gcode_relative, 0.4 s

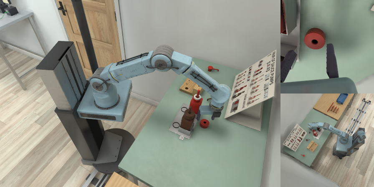R 693 -97 64, 0 0 -100, 99 15 0, 69. Base. Camera 434 -776 925, -14 68 -72, 99 15 -4

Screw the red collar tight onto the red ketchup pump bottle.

G91 G1 X-0.2 Y-1.3 Z-31.7
